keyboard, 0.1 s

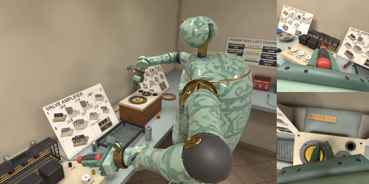R -32 542 1292, -30 95 4, 21 3 98, 17. L -179 505 553, -92 30 26, 27 -1 96, 29. Base. Camera 735, 0 40 92, 100 0 0

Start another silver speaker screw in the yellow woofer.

R> a17 f5 w8 k1 e9 l1 L> x28
